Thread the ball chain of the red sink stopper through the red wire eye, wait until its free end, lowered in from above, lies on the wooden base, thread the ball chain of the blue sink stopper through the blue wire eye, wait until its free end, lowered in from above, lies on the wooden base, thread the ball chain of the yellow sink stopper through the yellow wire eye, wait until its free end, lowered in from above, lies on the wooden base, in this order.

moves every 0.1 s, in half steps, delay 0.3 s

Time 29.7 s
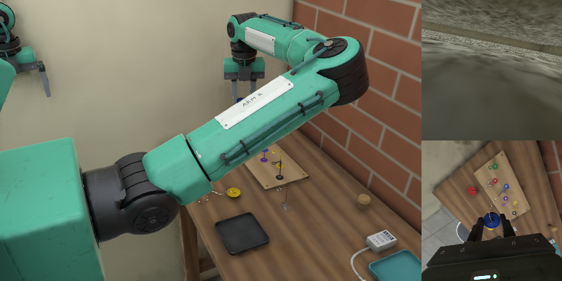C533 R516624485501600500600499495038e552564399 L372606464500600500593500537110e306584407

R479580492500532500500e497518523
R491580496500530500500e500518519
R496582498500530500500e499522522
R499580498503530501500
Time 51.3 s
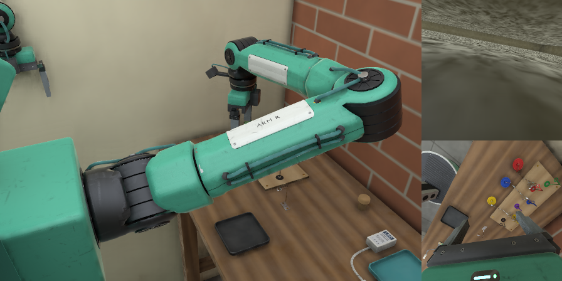C533 R516631461500600500534500594110e559570379 L372606464500600500593500537110e306584407

done
